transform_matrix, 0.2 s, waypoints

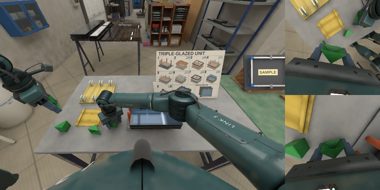R 410 159 22, 2 2 -100, 60 -80 0, 58. L 385 365 214, 13 -13 -98, -71 -70 0, 58. Base. Head 0 45. Camera 111 0 549, 71 0 -71, 0 -100 0
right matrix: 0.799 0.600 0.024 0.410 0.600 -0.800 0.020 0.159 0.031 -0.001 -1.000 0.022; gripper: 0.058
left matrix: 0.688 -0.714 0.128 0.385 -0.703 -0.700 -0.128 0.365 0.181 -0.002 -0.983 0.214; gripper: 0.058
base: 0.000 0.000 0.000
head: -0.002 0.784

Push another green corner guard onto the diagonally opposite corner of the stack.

right matrix: 0.757 0.654 0.023 0.410 0.653 -0.757 0.022 0.159 0.032 -0.001 -1.000 0.061; gripper: 0.046
left gripper: 0.045
